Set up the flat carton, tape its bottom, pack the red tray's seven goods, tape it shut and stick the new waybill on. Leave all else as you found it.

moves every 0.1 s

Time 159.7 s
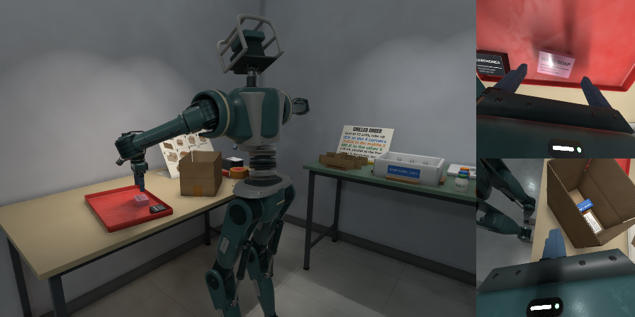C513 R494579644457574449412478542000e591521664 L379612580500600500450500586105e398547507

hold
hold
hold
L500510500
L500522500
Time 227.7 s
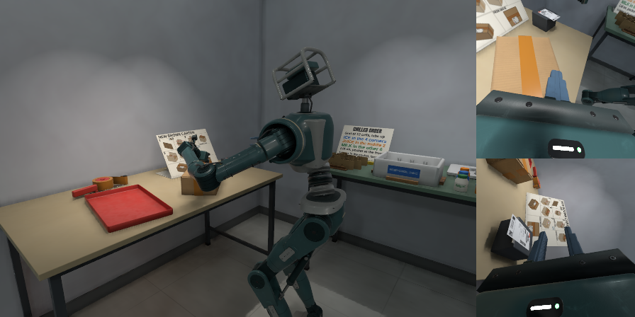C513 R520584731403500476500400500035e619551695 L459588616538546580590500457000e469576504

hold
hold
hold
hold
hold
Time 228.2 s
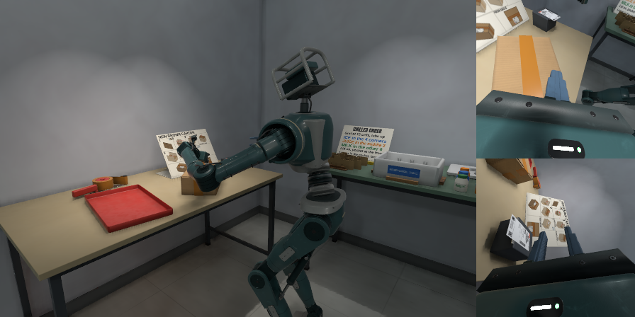C513 R519584731403500475500400500035e618551695 L459588615538546580590500457000e469576503

R500508500
R501519500
R501533501
R502544501
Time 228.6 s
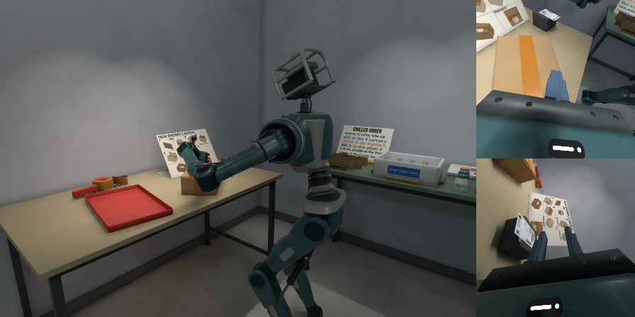C513 R520592731403500475500400500035e615553695 L459588615538546580590500457000e469576503

R502549501
R502548501
R501537500
R500525500
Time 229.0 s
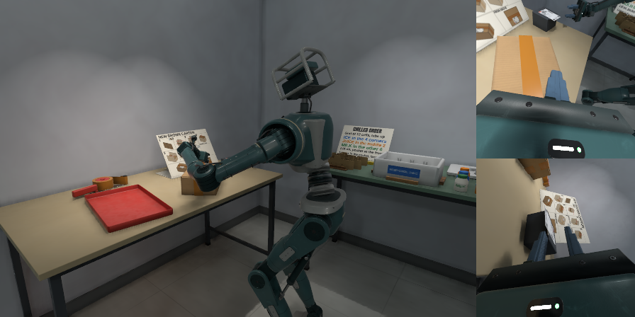C513 R521611731403500475500400500035e605564695 L459588616538546580590500457000e469576503

R500512500
R500504500
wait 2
R500500500
hold
R499500500
hold
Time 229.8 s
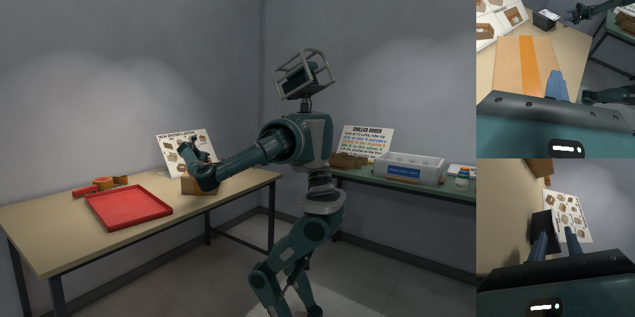C513 R521614731403500476500400500035e603566695 L459588616538546580590500457000e469576503

hold
hold
R491500498
R481500496
R471500493e483499500
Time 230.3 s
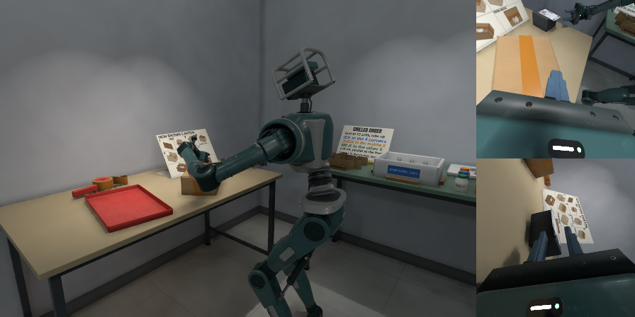C513 R517614730403500475500400500035e601567695 L459588616538546580590500457000e469576503

R468500492500501500500
R473499493
R482500495
R492500498
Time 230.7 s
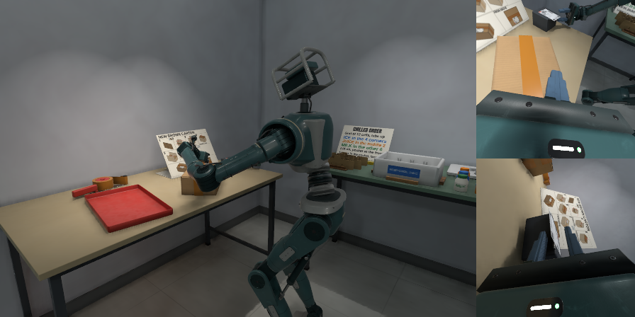C513 R506614728403500476500400500035e595567695 L459588616538546580590500457000e469576503

hold
hold
hold
R500500500500500500465
hold
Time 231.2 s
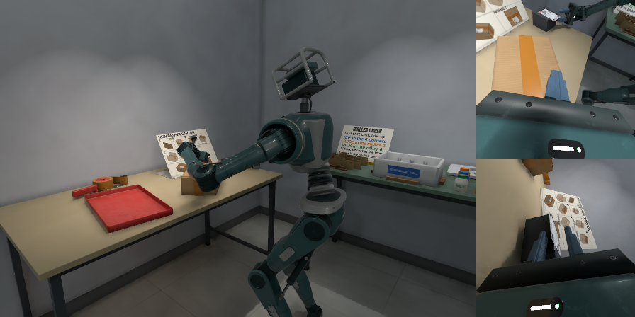C513 R505614728403500476500400500032e595567695 L459588616538546580590500457000e469576503

hold
hold
hold
hold
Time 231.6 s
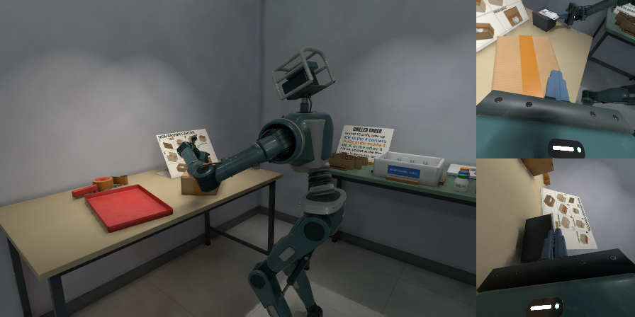C513 R505614728403500476500400500000e595567695 L459588616538546580590500457000e469576503

R500500500
hold
hold
hold
hold
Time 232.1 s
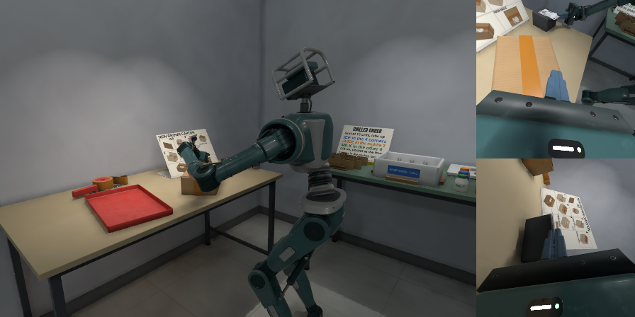C513 R505614728403500476500400500000e595567695 L459588616538546580590500457000e469576503

hold
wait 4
L500499503498500501530
L501496509494501503500
R500498500 L502492518488502506500
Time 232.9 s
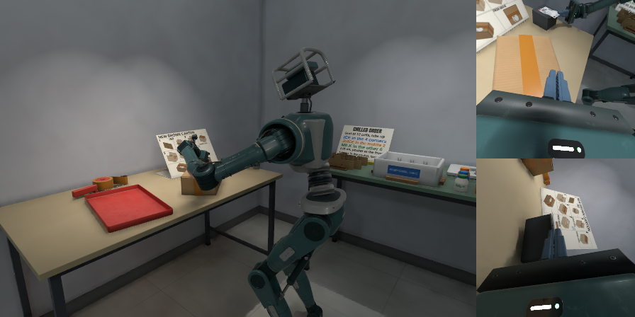C513 R505614728403500476500400500000e595567695 L459588617537550578590500457007e468575506

R501495499 L503488527481502509500
R502487498 L503484533477503511500
R504477497 L503482534475503512500
R505467496 L503485529478502511500
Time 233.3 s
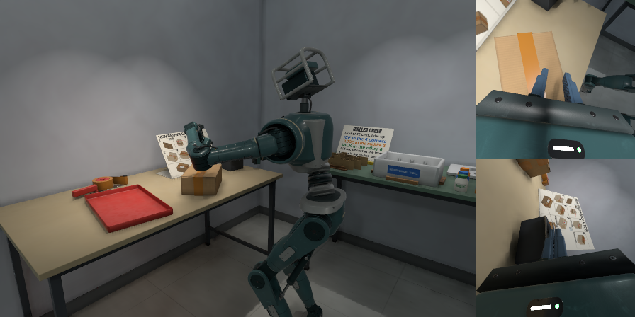C513 R506609727403500476500400500000e599563696 L461582630531576557588500452030e462560528

R506461493 L502489521484502508500
R502462485500501500500 L501493511491501505500
R495470474500504500500 L500497504
R486480462500508500500
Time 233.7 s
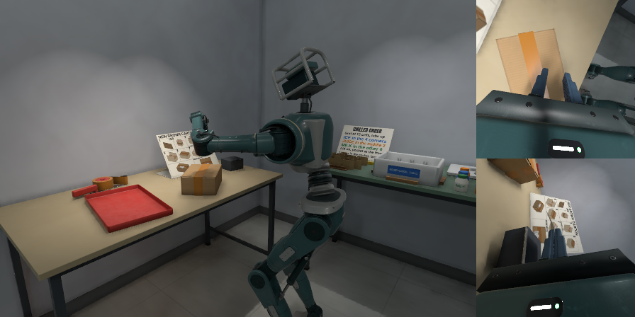C513 R506594720402500479500400500000e612554696 L462578636524587543587500451030e463551541

R479490452500511501500
R477498449500511500500
R480501454500510500500
R482500461500509500500e495509500
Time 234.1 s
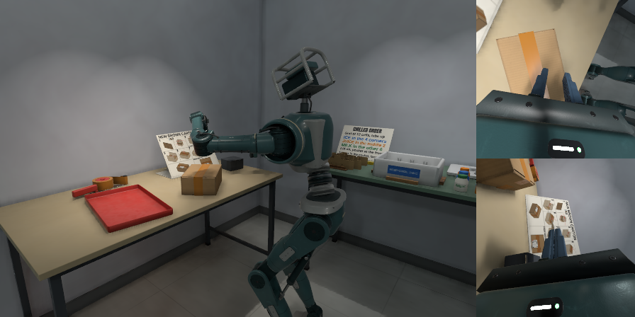C513 R497591701400500495500400500000e617556695 L461578636524587544587500451030e463551540

R483500463500508500500e490510501
R483500463500508500500e485510502
R483500463500509500500e480512502
R481499460500510500500
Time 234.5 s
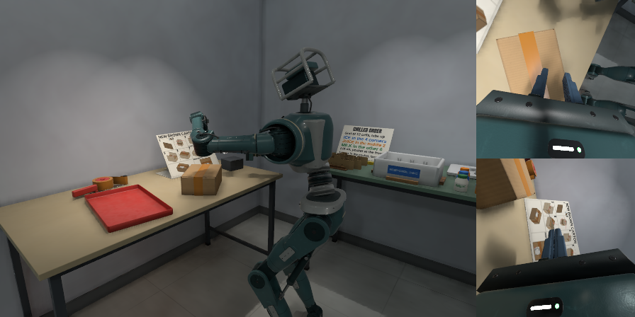C513 R489591685400499507501400500000e611560695 L461579636524586544587500451030e463552540

R478500453500511500500
R476502446501513499500
R475501443501514499500
R475500442500513499500 L500500500
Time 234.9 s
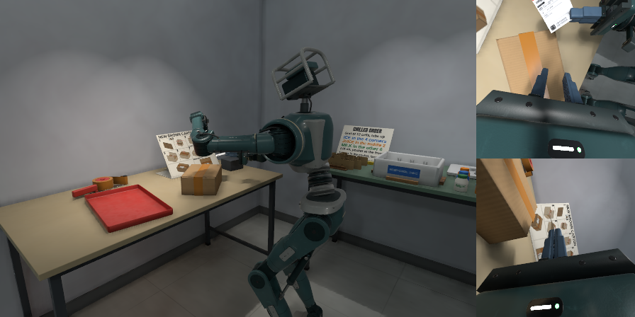C513 R479590663403500525500400500000e589570694 L461578636524587544587500451030e463551540

R475499443500513500500e427528470
R475499444500514500500e422518461
R475499443500514500500e421506453
R478498448500512500500e432499451
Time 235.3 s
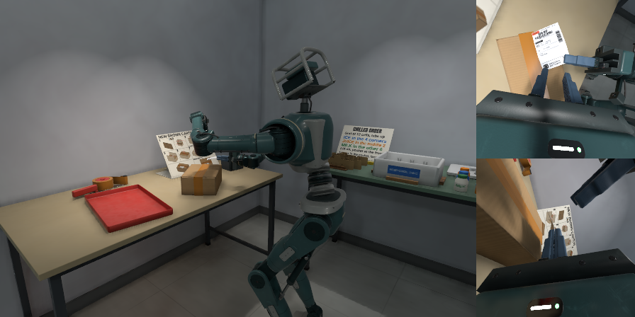C513 R468590639410500543500400500000e557578678 L461578636524587544587500451030e463551540

R485498461500509500500e454499460
R491499477500505500500e474499474
R496499490500502500500
hold
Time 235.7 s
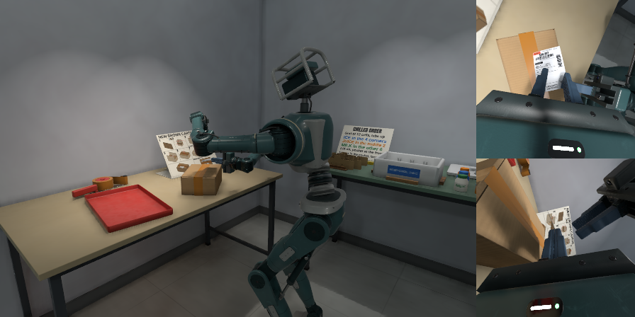C513 R464590627414500551500400500000e543577666 L461578636524586544587500451030e463551540

hold
hold
R500506501 L500501502
R500512501 L500503504
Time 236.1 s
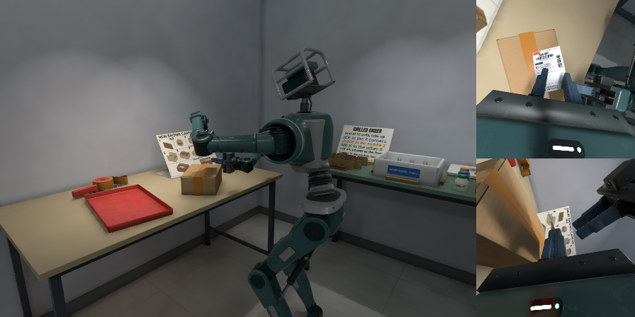C513 R464591627414500551500400500000e543578666 L461578636524586544587500451030e463551541

R500518501 L501505508
R500521501 L501506510
R501522500 L501507511
R501520500 L500507511
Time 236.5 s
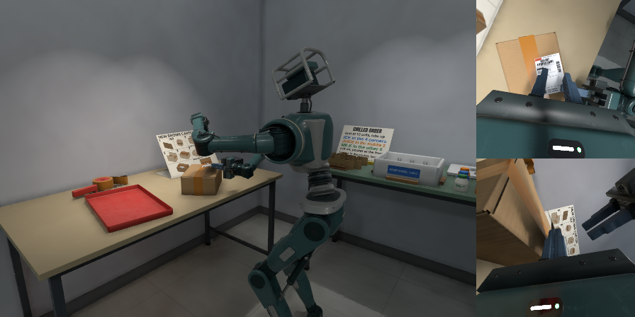C513 R464599628414500551500400500000e545582665 L462581640525586544587500451030e464552544

R500516500 L501507512
R500510500 L501507512
R500505500 L501507512
L501507511
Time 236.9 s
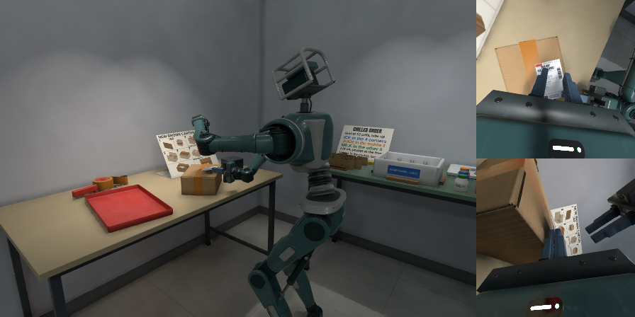C513 R464604628414500551500400500000e546584664 L462584645525586544587500451030e465553549

L501512512
L501520512
L501532513
L500540512
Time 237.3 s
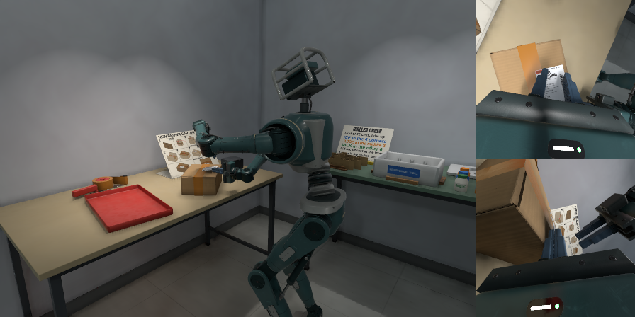C513 R464604628414500551500400500000e545584664 L463592650525586544587500451030e468556554

L501538509
L500530504
L500519501
L499512500
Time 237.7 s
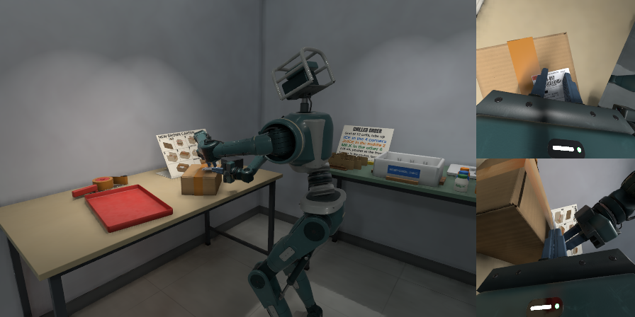C513 R464604628414500551500400500000e546584664 L463605653525586544587500451030e470562556

L500505500
hold
hold
R500500500500500500510
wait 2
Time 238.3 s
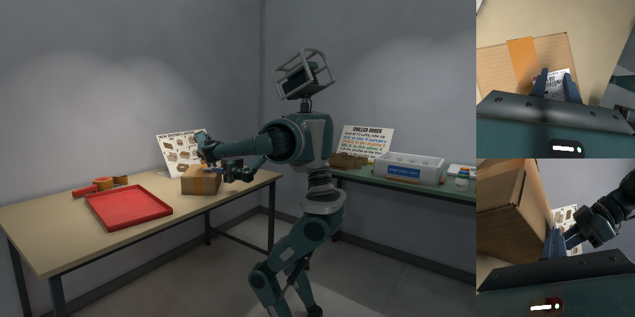C513 R464604628414500551500400500000e546584664 L463606653525586544587500451030e470562556

hold
hold
hold
hold
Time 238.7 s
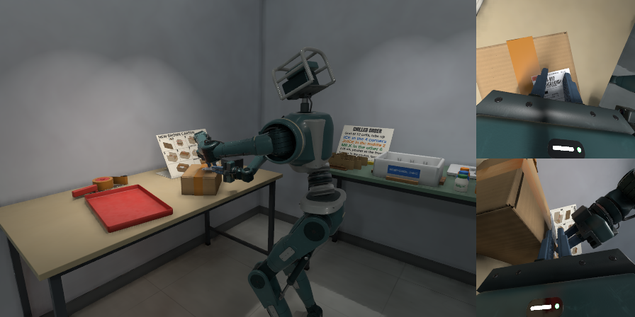C513 R464603628414500551500400500009e545584664 L463606653525586544587500451030e470562556

hold
hold
hold
R502503499
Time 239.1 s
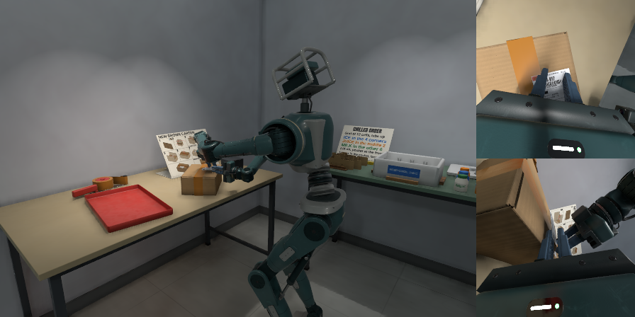C513 R464603628414500551500400500009e545584664 L463606653525586544587500451030e470562556

R506503497
R515503492
R524503487e502504499
R527497493500495500500 L500502499
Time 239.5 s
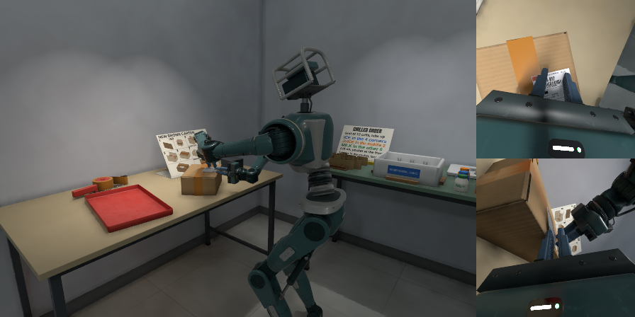C513 R471603624413500550500400500010e546585664 L463606653525586544587500451030e470562556

R527487505500489500500 L500499496
R523478524500483500540 L499497491
R516472539500478500540 L499497487
R511469550500476500540e567441562 L499501487
